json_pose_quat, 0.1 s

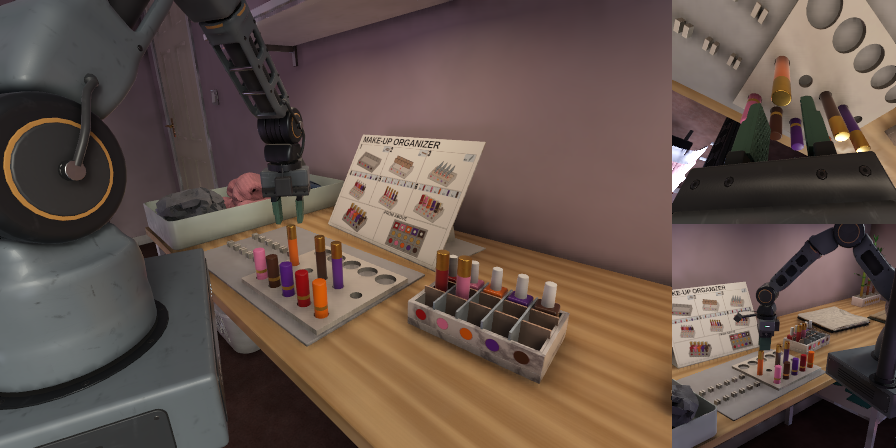R 358 345 135, 0 0 -100, 93 -37 0, 35. Base. Camera 196 -352 358, 34 88 -33, 93 -38 -5
{"arm": {"position": [0.358, 0.345, 0.135], "rotation": [0.000, 0.829, 0.559, -0.001], "gripper": 0.035}, "base": [0.000, 0.000, 0.000]}

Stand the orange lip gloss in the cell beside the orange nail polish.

{"arm": {"position": [0.358, 0.345, 0.121], "rotation": [0.000, 0.829, 0.559, -0.002]}}
